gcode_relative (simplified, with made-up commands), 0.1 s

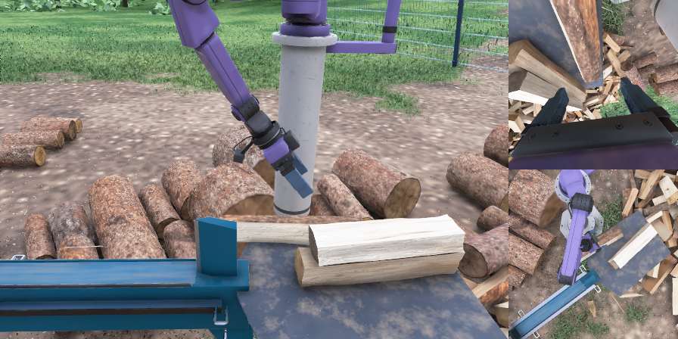R 244 -19 690, 4 62 -78, -100 4 -1, 94. Camera 988 -161 1091, -89 4 -45, 3 100 2

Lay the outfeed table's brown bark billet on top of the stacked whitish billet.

G91 G1 X-0.5 Y-1.4 Z-11.6 A1.7 B-3.4 C0.3 S94.0
